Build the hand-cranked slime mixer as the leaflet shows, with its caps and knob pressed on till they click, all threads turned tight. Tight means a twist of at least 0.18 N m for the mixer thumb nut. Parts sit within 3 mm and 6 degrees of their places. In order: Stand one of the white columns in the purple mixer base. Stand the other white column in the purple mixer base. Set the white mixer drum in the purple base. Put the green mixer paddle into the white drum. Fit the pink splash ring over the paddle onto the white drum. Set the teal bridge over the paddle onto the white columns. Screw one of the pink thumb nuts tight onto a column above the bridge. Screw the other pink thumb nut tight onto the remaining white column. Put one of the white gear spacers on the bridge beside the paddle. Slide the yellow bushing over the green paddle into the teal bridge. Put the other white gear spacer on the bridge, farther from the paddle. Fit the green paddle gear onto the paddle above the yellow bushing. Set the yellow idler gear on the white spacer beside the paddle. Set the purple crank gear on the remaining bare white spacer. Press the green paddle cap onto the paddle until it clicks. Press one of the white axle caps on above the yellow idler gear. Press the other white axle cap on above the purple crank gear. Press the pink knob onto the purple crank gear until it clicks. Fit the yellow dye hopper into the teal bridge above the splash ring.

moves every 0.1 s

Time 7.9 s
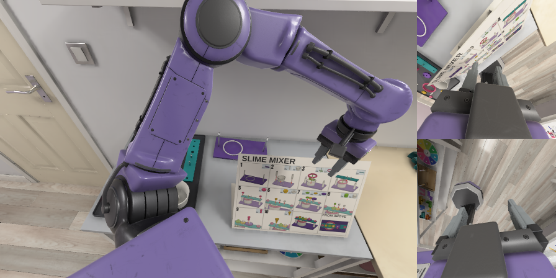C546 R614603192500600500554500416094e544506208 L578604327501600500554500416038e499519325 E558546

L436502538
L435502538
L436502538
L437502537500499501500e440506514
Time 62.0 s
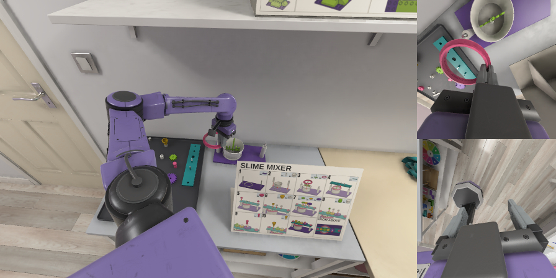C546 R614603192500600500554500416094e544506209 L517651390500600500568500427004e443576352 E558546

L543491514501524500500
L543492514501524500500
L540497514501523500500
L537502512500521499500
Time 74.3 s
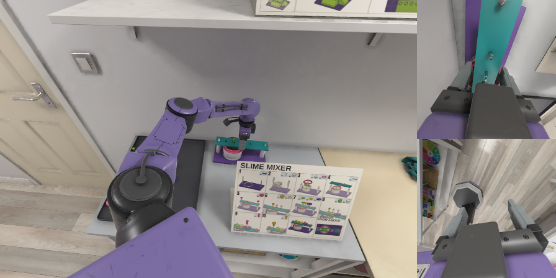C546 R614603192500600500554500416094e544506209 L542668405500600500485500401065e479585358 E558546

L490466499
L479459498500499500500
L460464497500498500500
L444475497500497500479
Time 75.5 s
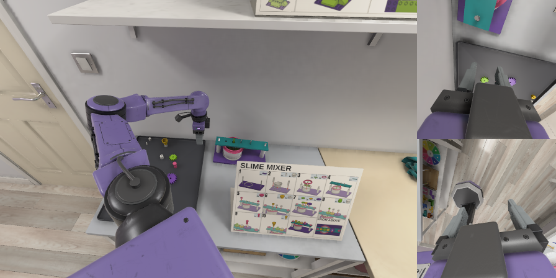C546 R614603192500600500554500416094e544506209 L490657402500600500495500400044e432576347 E558546

L428509496500497500500
L428509496500497500500
L429509496499497500500
L428510495499496500500
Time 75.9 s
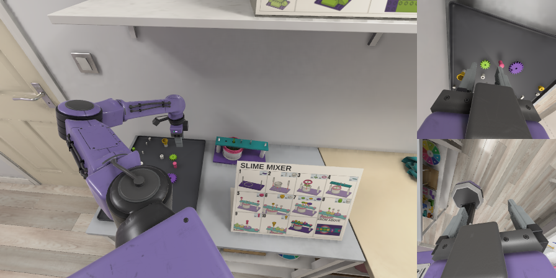C546 R614603192500600500554500416094e544506209 L463661400500600500499500400044e421573337 E558546

L428510496500496500500
L428510495500496501500
L428509496500496501500
L429509495500496500500
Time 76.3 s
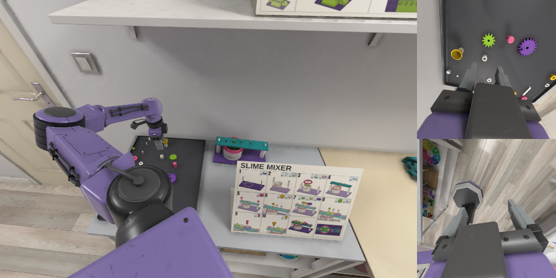C546 R614603192500600500554500416094e544506209 L439664399500600500504500400044e414572329 E558546

L428509495500496500500
L428510495500496500500
L430509496500496501500
L436509496500496500500
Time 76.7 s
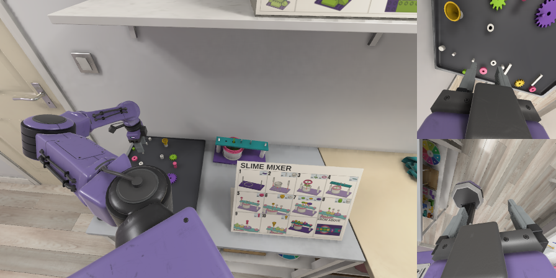C546 R614603192500600500554500416094e544506209 L416667397500600500508500400044e410573323 E558546

L448507497
L462505497
L479502499501499501500
L490501499
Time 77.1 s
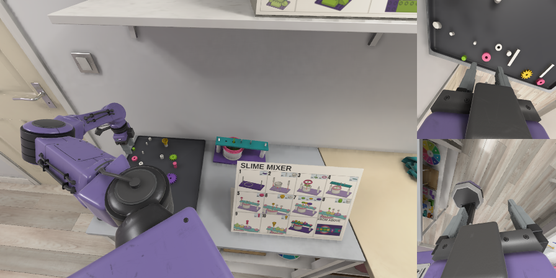C546 R614603192500600500554500416094e544506208 L404669396501600500511500401044e409575322 E558546

hold
hold
hold
hold
R500505500e500505500 L500504500e500508499
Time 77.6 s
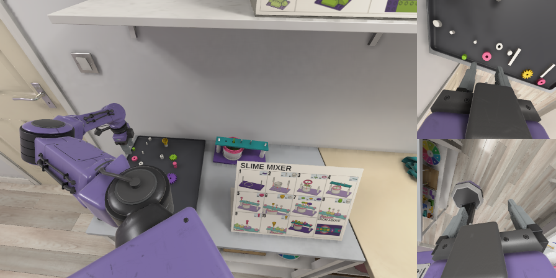C546 R614603192500600500554500416094e544506208 L403669396500600500511500401044e409575322 E558546

R500513500e500513500 L500513500e500516499
R500524500e501521500 L500523500e500525500
R500530500e502526500 L500530500e501528502
R500533500e503527500 L501532500e501530502
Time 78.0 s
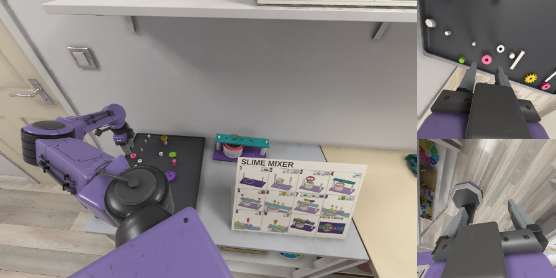C546 R614604192500600500554500416094e544506209 L403670396500600500511500401044e409576322 E558546

R500530500e502527500 L501530500e501528502
R500523500e498526500 L500523500e500526499
R500513499e496520500 L500513500e499518498
hold
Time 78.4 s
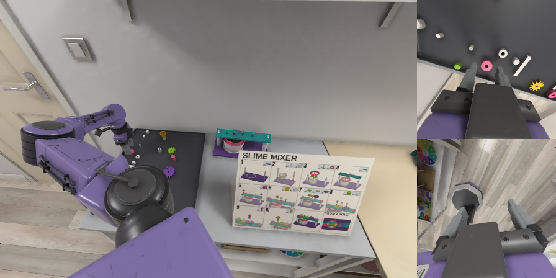C546 R614604192500600500554500416094e544506208 L403669396500600500511500401044e409576321 E558546

hold
hold
hold
hold
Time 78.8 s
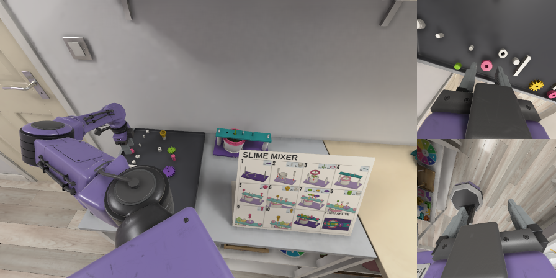C546 R614603192500600500554500416094e544506209 L403669396500600500511500401044e409576321 E558546

L501506500
L501511500
L501516500
L500515500
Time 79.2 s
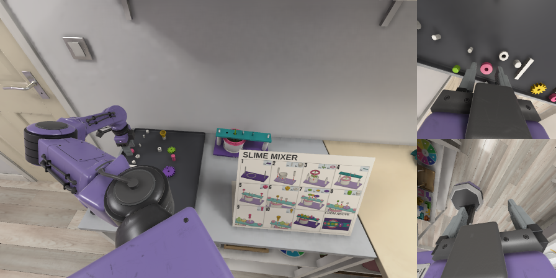C546 R614603192500600500554500416094e544506209 L404673396500600500511500401044e409577322 E558546

L500511500
hold
hold
L500500499500500500470
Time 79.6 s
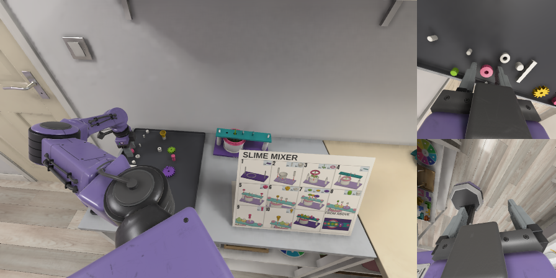C546 R614603192500600500554500416094e544506209 L404675396500600500511500401042e410578323 E558546

hold
hold
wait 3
L501491500
L505483500500499500500
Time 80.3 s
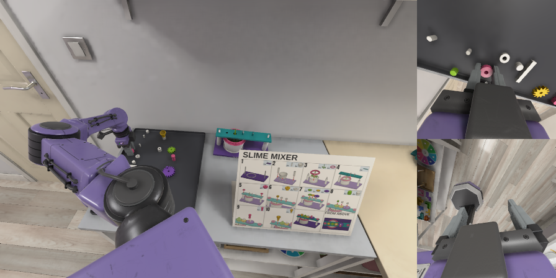C546 R614603192500600500554500416094e544506209 L404674396500600500511500401027e410578323 E558546

L520475500500495500500
L537473501500490500500
L554475501499486500500
L562478501499483500500e504485506
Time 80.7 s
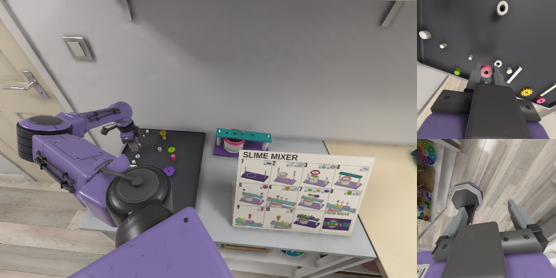C546 R614603192500600500554500416094e544506209 L413666397499600501520501402027e409572322 E558546

L567481501499482499500
L569482502500481499500
L569482502500482499500
R500500500 L569483501500482499500
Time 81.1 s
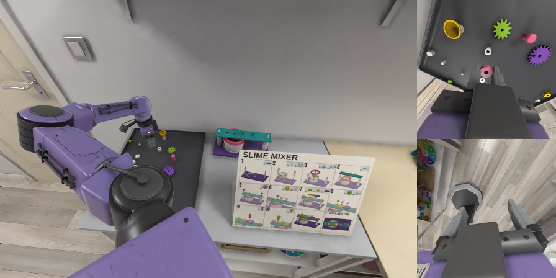C546 R614603192500600500554500416094e544506209 L435659397500600500540500408027e412568325 E558546

L568483501500482500500
L568483501500481500500
L568483502500481500500
L568483502500481499500
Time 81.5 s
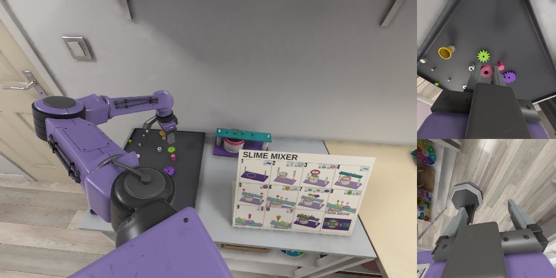C546 R614603192500600500554500416094e543506209 L458654398500600500558501419027e416566332 E558546

L568482501499482499500
L568482501500482499500
L568482501500482500500
L568483501500481500500
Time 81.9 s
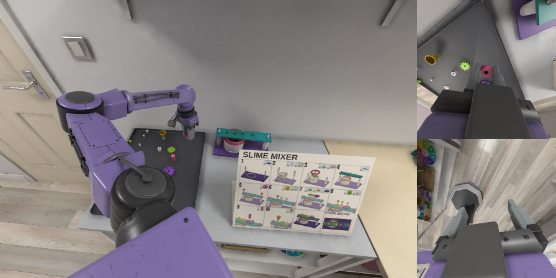C546 R614603192500600500554500416094e544506209 L477649398500600500572500431027e424569340 E558546

L568483501500481500500
L568483501500481500500
L568482501500481500500
L569482502500481500500
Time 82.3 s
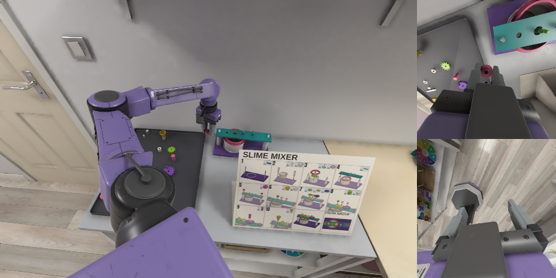C546 R614603192500600500554500416094e544506209 L503642399500600500587500450027e437574349 E558546

L569483502500481500500
L569484501501482500500
L569487501501482499500
L569490501501481499500
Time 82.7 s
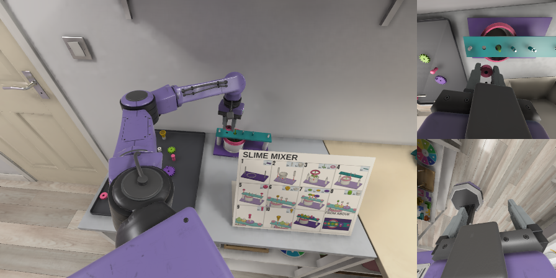C546 R614603192500600500554500416094e543506208 L525637400499600500595500469027e454578356 E558546

L570493501501481499500e563508508
L570494501501481500500e569507504
L570495501501481500500e570505498
L569496501500481500500e574500492
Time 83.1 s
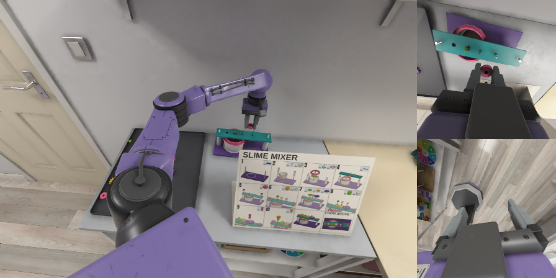C546 R614603192500600500554500416094e544506209 L548635400499600499600501491027e476580358 E558546

L565499502501482499500e573498487
L558504502501484499500e569499481
L540512501502489499500
L521517501
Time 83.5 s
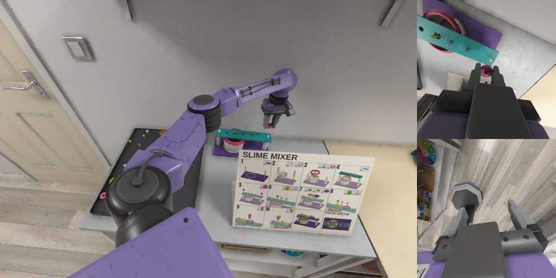C546 R614603192500600500554500416094e543506209 L568635401500600499600500510027e499580353 E558546

L506515501
hold
L499503501
hold
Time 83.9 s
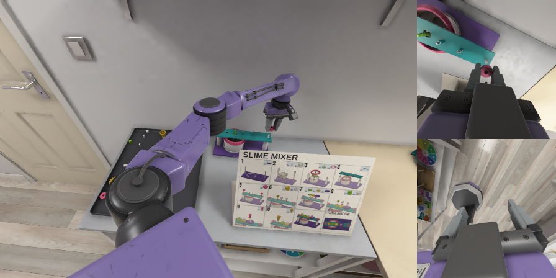C546 R614603192500600500554500416094e544506208 L570639401500600500599500511027e502581352 E558546

hold
hold
L500508500
L500516500
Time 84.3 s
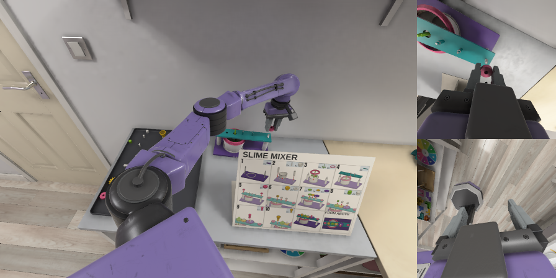C546 R614603192500600500554500416094e543506209 L570639401500600500599500511027e501581352 E558546

L500522500
L500522501
L500519501
L500516500500504500500
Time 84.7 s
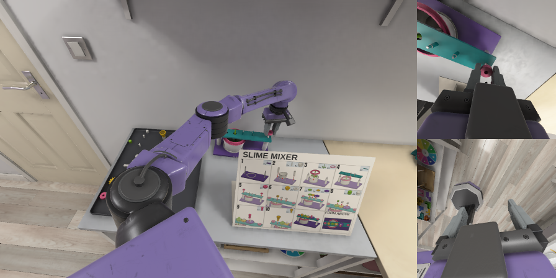C546 R614603192500600500554500416094e543506209 L570646401500600500599500511027e503584351 E558546

L500511500500523500500
L500506499500546500500e499506498
L500501500500563500500e498506498
L500500500501571500500
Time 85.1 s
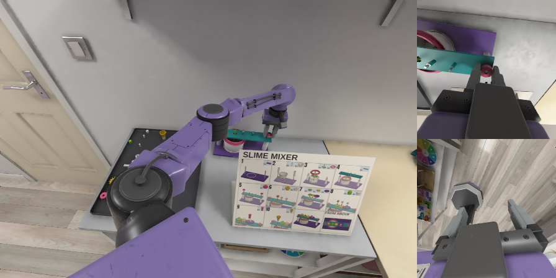C546 R614603192500600500554500416094e544506209 L570649401500600500598500482027e503586351 E558546

L500500500501573500500
L500500500501573500500
L500500500501573501500e501503499
L500500500501573501500
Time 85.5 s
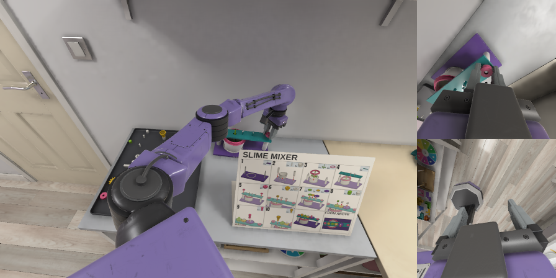C546 R614603192500600500554500416094e544506209 L570649401501600500544500410027e503586351 E558546

L500500500501573501500
L500500500501573501500
L500500500501573501500e500505498
L500500500502573501500
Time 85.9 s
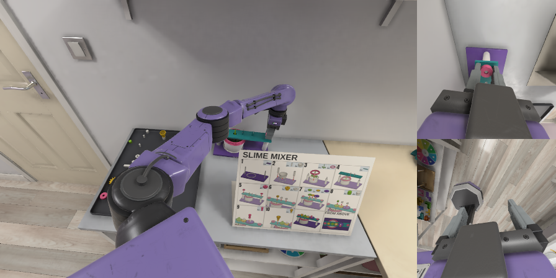C546 R614603192500600500554500416094e544506209 L570650401500600500463500407027e503587350 E558546

L500500500501573500500
L500500501501573500500
L500500501501573500500
L500500501501573500500e500504500
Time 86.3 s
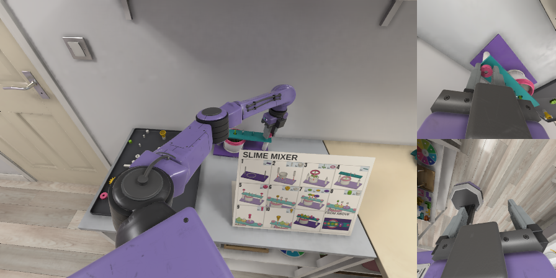C546 R614603192500600500554500416094e544506209 L570650401500600500406500465027e503588350 E558546

L500500501501573500500
L500500501501573500500
L500500501501573500500
L500500501501569500500e501503500
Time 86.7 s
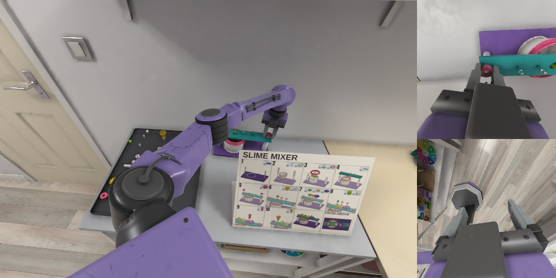C546 R614603192500600500554500416094e544506209 L570650401500600501411500546027e503589350 E558546

L500500501501550500500
hold
hold
hold
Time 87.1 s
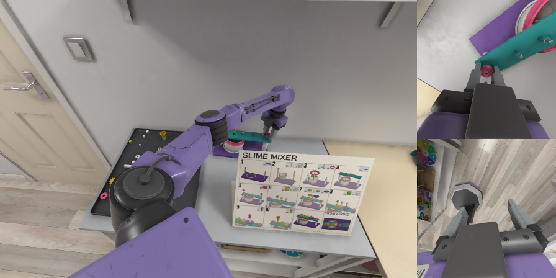C546 R614604192500600500554500416094e544506209 L570650401501600500439500579027e503590350 E558546

hold
L501500501500478500510
L501500501500454500508
L501500500500434500500
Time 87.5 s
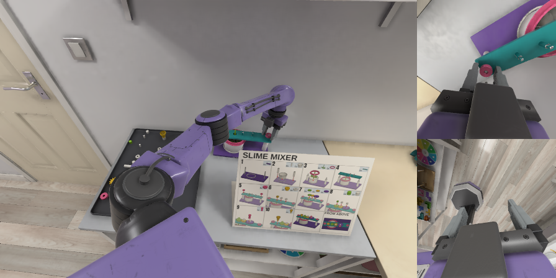C546 R614604192500600500554500416094e544506209 L570650401501600500425500567035e503589350 E558546

L500500499500428500500e500500502
L500499499500427500500
L499500500499427500500
L500500500499427500500
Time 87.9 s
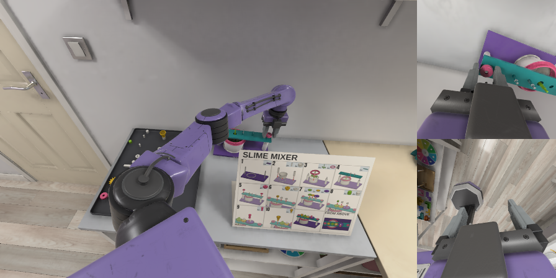C546 R614604192500600500554500416094e544506209 L570650401500600501400500501035e503588350 E558546

L500500500499427500500e502499499
L500500500500427500500
L500499500500427500500
L499500500500427500500
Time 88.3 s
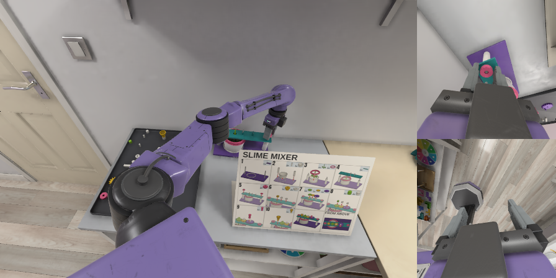C546 R614603192500600500554500416094e543506209 L570650401500600500441500420035e503588350 E558546

L500499500500427500500e500498500
L499500500500427500500
L500500500500427499500
L500500500500427499500e500500501
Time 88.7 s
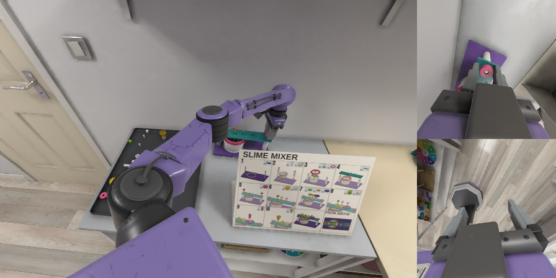C546 R614603192500600500554500416094e543506209 L570649401500600501520501402035e503586351 E558546

L500500500500427499500
L500500499499427500500
L500500499499427500500
L500499500499427500500e502498499
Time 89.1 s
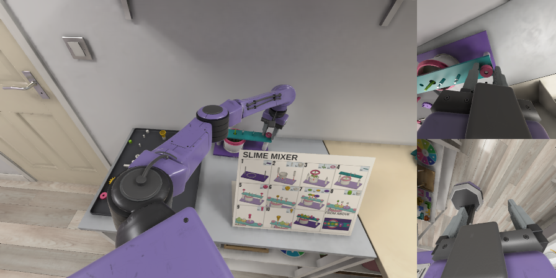C546 R614603192500600500554500416094e544506209 L570650401500600500586500449035e503586351 E558546

L500499500500427499500
L499500500500427499500
L499500500500427500500
L500500500499427500500e502498499
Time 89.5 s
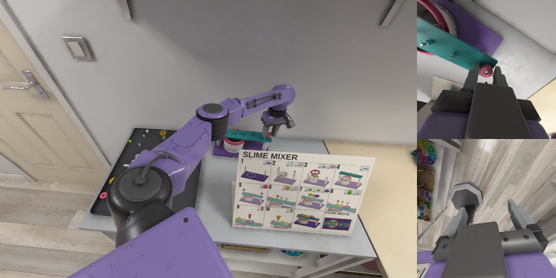C546 R614603192500600500554500416094e544506209 L570650401500600500596500530035e503585351 E558546

L501499500500435500482
L501500499500473500500
L500500500500518500500
L500500500500554500500e499503499
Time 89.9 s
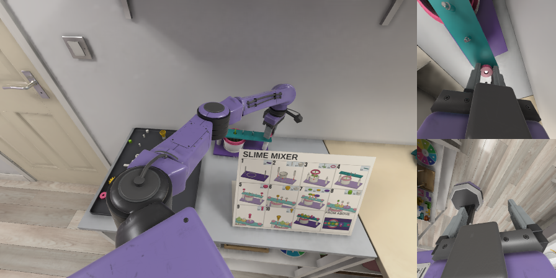C546 R614603192500600500554500416094e543506209 L570649401500600500574500567027e503584351 E558546

L500500500500569500500
L500500500500573500500
L500500500500573500500
L500500500500573500500e500504499
